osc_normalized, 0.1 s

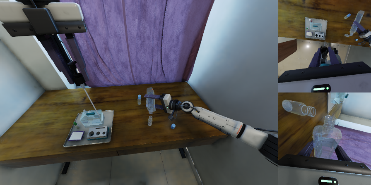R 600 -123 118, 62 70 -37, 14 36 92, 78. L 414 150 451, 0 0 -100, 26 -96 0, 31. Base. Head -6 42. Camera 153 -9 607, 74 -8 -67, -10 -99 0

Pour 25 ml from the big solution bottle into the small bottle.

[0.003, -0.004, -0.012, -0.002, -0.006, 0.009, -0.14, 0.000, 0.000, 0.000, 0.000, 0.000, 0.000, 1.00, 0.000, 0.000, 0.000, 0.000, 0.000]
